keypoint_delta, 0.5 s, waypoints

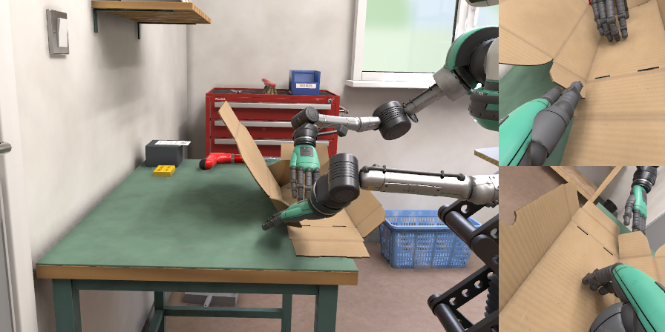R 165 357 1202, -2 100 -2, -4 -3 -100, 96, tips 16 -11 122, 21 106 124, 4 106 125, -13 107 122, -28 105 102. L 127 369 882, 7 98 17, 55 10 -83, 30, tips 56 -104 74, 26 -144 97, 4 -153 102, -17 -145 97, -40 -123 85. Base. Camera 1152, 0 22 97, 100 -2 0

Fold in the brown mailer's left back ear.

R499506501503500501502502501t501504501i500500500m498498501l500500500 L563468581471501481468503469t500500500i502500501m500500500r500500500l500500500 B500500500
